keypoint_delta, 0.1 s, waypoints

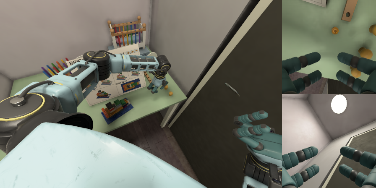R 263 191 68, -37 -85 38, 75 -51 -42, 34, tips 19 -25 109, 19 25 109, -19 25 110, -19 -25 110. L 107 597 417, 0 100 -1, 79 1 62, 25, tips 19 21 109, 19 -21 109, -19 -21 109, -19 21 109. Base. Head 29 57. Camera 660, 0 84 54, 100 0 0

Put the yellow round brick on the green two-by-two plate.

R501500499503498498497502502t500500501i500500501m500500500r500500500 L493533531499500505500501504t500500500i500500500m500500500r500500500 B500499500 E499500
